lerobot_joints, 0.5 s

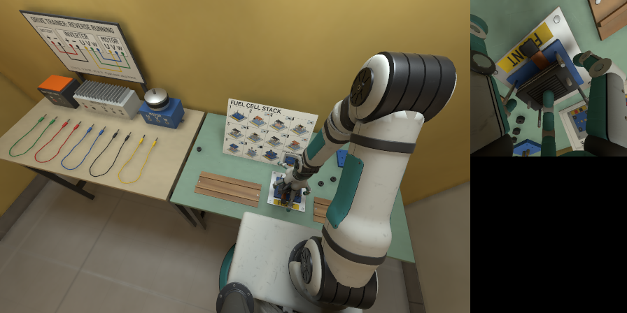R joints -6 35 137 -10 2 15, 409 35 63, 9 0 -100, 100 1 9, 144, tips 0 -119 127, 69 -22 147, 68 94 130, 2 -4 136, -69 -22 147. Torso joints 838. Base. Camera 8 204 909, 50 13 -86, 25 -97 0
{"j1.pos": -5.9, "j2.pos": 35.5, "j3.pos": 137.1, "j4.pos": -9.7, "j5.pos": 2.4, "j6.pos": 14.9, "grip.pos": 91, "thumb_x.pos": 0.0, "thumb_y.pos": -119.0, "thumb_z.pos": 127.1, "index_x.pos": 69.0, "index_y.pos": -21.7, "index_z.pos": 146.6, "middle_x.pos": 68.3, "middle_y.pos": 94.0, "middle_z.pos": 130.0, "ring_x.pos": 2.3, "ring_y.pos": -3.8, "ring_z.pos": 136.3, "little_x.pos": -68.6, "little_y.pos": -21.8, "little_z.pos": 146.6, "t1.pos": 838.5, "forward.pos": 0.0, "left.pos": 0.0, "turn_left.pos": 0.0}

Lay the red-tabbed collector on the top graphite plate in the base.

{"j1.pos": -4.1, "j2.pos": 26.6, "j3.pos": 139.5, "j4.pos": 2.2, "j5.pos": 9.4, "j6.pos": -4.7, "grip.pos": 91, "thumb_x.pos": 0.0, "thumb_y.pos": -118.7, "thumb_z.pos": 127.9, "index_x.pos": 68.5, "index_y.pos": -21.7, "index_z.pos": 146.6, "middle_x.pos": 68.8, "middle_y.pos": 94.7, "middle_z.pos": 129.2, "ring_x.pos": 2.2, "ring_y.pos": -3.5, "ring_z.pos": 136.5, "little_x.pos": -68.0, "little_y.pos": -21.7, "little_z.pos": 146.6, "t1.pos": 838.4, "forward.pos": 0.0, "left.pos": 0.0, "turn_left.pos": 0.0}
